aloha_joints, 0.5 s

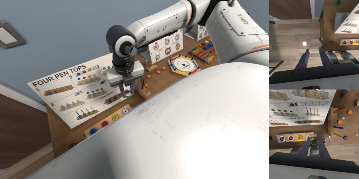R joints 102 42 -101 128 -85 83 -83, 338 -144 173, 0 -1 -100, -22 -98 1, 33. L joints 121 83 -96 114 -76 112 -140, 341 410 309, 0 0 -100, 11 -99 0, 44. Torso joints 382. Base. Head -34 57. Camera 128 -40 558, 46 -31 -83, -57 -82 0
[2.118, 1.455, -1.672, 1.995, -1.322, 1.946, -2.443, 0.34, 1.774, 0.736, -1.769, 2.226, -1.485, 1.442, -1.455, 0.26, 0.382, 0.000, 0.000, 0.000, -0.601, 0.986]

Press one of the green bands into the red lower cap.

[2.117, 1.458, -1.673, 1.996, -1.323, 1.944, -2.445, 0.34, 1.681, 0.327, -1.754, 2.063, -1.550, 1.392, -1.499, 0.00, 0.383, 0.000, 0.000, 0.000, -0.599, 0.986]
